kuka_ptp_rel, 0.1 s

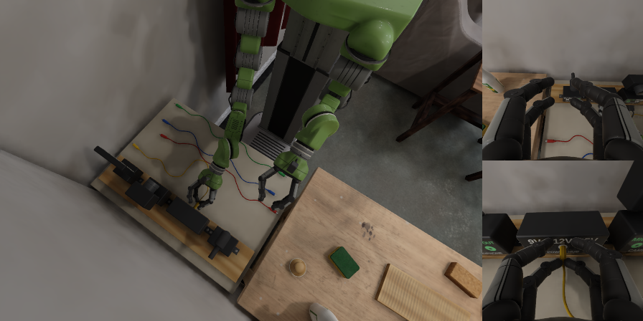R joints -23 7 29 77 -4 -69 134, 704 -27 63, 85 0 -52, -1 -100 0, 27, tips 18 -21 147, 18 21 147, -18 9 145, -18 -8 144. L joints 0 -11 84 81 39 -116 129, 605 199 347, 86 0 -50, 0 -100 0, 26, tips 18 21 146, 18 -21 147, -18 -21 147, -18 21 147. Torso joints 628. Base. Camera 774 184 1007, -31 -17 -93, -56 83 4

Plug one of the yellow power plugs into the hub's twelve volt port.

R: GRIP(26.4)
L: GRIP(25.9)
